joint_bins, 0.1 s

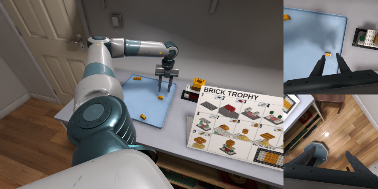R joints 109 59 -89 130 -71 97 -108, 440 -279 247, 0 0 -100, 0 -100 0, 128. L joints 100 87 -106 103 -91 84 -103, 456 607 81, 0 0 -100, 88 -48 0, 46. Torso joints 658. Base. Head 68 41. Camera 85 79 592, 28 70 -66, 93 -38 0

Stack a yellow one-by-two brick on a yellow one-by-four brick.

128 128 128 128 128 128 128 255 125 129 127 129 127 125 115 92 128 128 128 128 128 128
